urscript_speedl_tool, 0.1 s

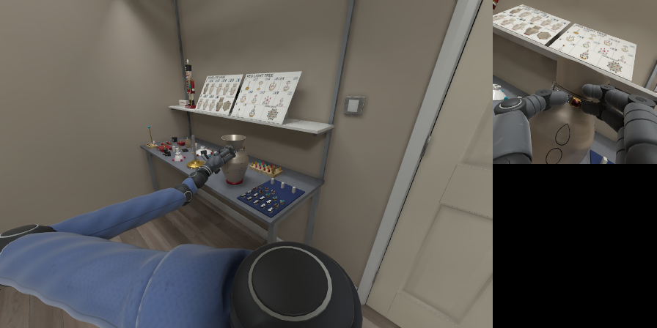R -101 319 964, 45 -27 85, 76 -37 -53, 21, tips 0 -23 159, 15 21 160, -15 21 160. Base. Head -72 22. Camera 1285, 0 38 92, 100 0 0

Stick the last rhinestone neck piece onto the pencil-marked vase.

speedl(in_tool([-0.005, 0.015, 0.016, 0.00, 0.00, 0.00]), a=5)
rq_move(219)
set_thumb([0.000, 0.000, 0.000])
set_index([0.000, 0.000, 0.000])
set_middle([0.000, 0.000, 0.000])
set_base([0.000, 0.000, 0.00])
set_head([0.00, 0.00])
